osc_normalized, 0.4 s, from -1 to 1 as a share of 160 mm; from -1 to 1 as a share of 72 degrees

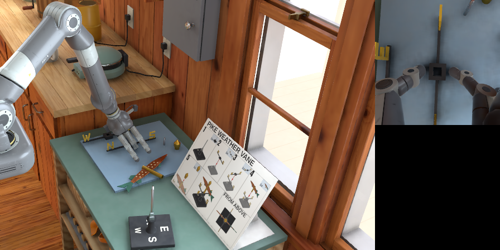R 628 187 786, 44 1 -90, 0 -100 0, 46, tips 0 -36 176, 30 124 157, 0 33 178, -30 124 157. Base. Camera -104 -1378 1979, 46 71 -54, 86 -51 7

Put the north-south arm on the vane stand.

[0.000, 0.000, 0.000, 0.000, 0.000, 0.000, 0.72, 0.000, 0.076, -0.001, 0.000, 0.000, 0.000, 0.000, -0.077, -0.001, 0.000, 0.000, 0.000, 0.000, 0.000, 0.000]
